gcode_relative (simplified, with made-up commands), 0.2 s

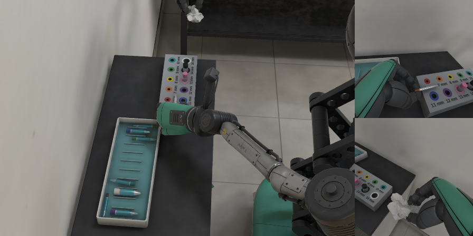R 500 -240 121, -8 36 -93, 97 23 1, 8, tips 12 29 125, 24 53 126, 7 51 128, -10 43 56, -22 42 51. L 503 78 51, 5 -70 -71, -100 -8 0, 0, tips 15 -36 124, 16 -54 125, 7 -44 66, -10 -41 59, -21 -41 53. Base. Camera 385 897 960, 9 -65 -75, -99 -13 0

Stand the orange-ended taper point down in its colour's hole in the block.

T1 G91 G1 X0.0 Y0.0 Z0.0 A0.0 B0.0 C0.0 S0.0
T2 G91 G1 X0.0 Y-0.1 Z4.7
T2 M100 (middle) 0.1 -1.1 -0.8
